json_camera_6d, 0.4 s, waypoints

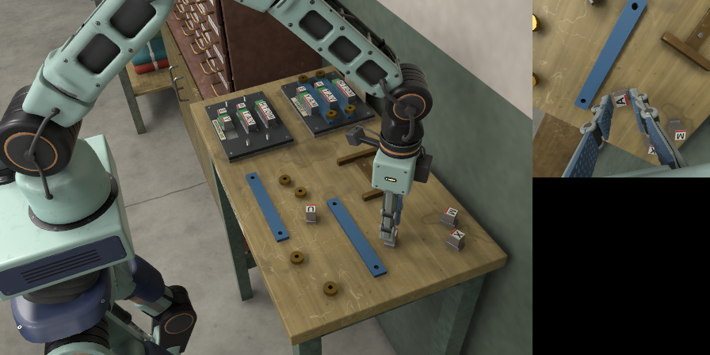R 226 82 926, 9 72 68, 41 -65 64, 30. Base. Camera 1622, -9 -73 -68
{"arm": {"position": [0.226, 0.082, 0.926], "rotation": [-0.909, -0.223, 0.353, 0.408, -0.653, 0.638], "gripper": 0.030}, "base": [0.000, 0.000, 0.000]}

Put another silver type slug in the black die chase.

{"arm": {"position": [0.227, 0.093, 0.936], "rotation": [-0.909, -0.223, 0.353, 0.407, -0.653, 0.638], "gripper": 0.030}, "base": [0.000, 0.000, 0.000]}
